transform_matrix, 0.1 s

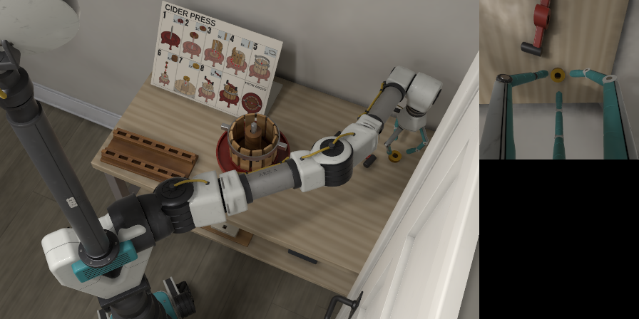R 72 -940 59, 1 1 -100, 16 -99 -1, 53, tips 0 -33 199, 28 16 199, -29 17 199. Base. Camera -562 -95 1595, 45 -21 -87, -43 -90 -1
matrix: 0.987 0.158 0.009 0.072 0.157 -0.987 0.013 -0.940 0.011 -0.012 -1.000 0.059; gripper: 0.053; thumb: 0.000 -0.033 0.199; index: 0.028 0.016 0.199; middle: -0.029 0.017 0.199
base: 0.000 0.000 0.000

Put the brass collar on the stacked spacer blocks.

matrix: 0.987 0.161 0.001 0.069 0.161 -0.987 -0.001 -0.945 0.001 0.001 -1.000 0.055; gripper: 0.054; thumb: 0.000 -0.032 0.199
